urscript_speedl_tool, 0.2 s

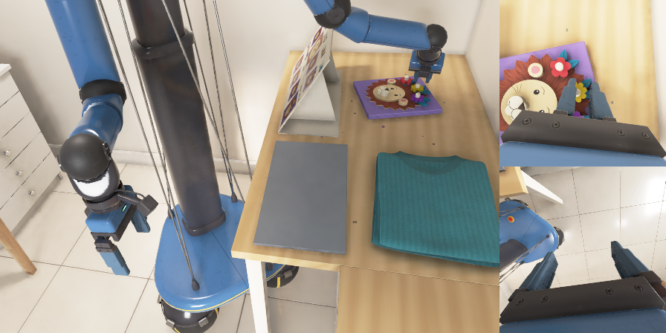R -278 617 471, 8 99 -6, -17 -5 -98, 94. L 524 718 1193, 20 85 49, 93 0 -37, 25. Base. Camera 794, -5 67 74, 100 8 0

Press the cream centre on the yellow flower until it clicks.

speedl(in_tool([0.000, 0.000, 0.000, 0.00, 0.00, 0.00]), a=5) # right
rq_move(0) # right
speedl(in_tool([-0.015, 0.038, 0.026, 0.00, 0.00, 0.00]), a=5) # left
rq_move(187) # left
set_base([0.000, 0.000, 0.00])
